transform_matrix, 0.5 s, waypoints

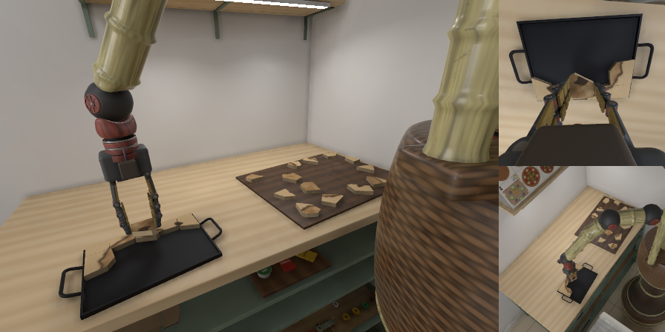R 253 650 72, 0 -1 -100, -50 87 -1, 50. Base. Camera -232 392 385, 93 -1 -36, -3 -100 -5
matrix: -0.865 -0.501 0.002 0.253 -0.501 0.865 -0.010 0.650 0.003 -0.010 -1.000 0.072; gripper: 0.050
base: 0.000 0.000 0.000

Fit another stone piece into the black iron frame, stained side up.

matrix: -0.756 -0.654 0.000 0.220 -0.654 0.756 -0.004 0.679 0.002 -0.003 -1.000 0.056; gripper: 0.044
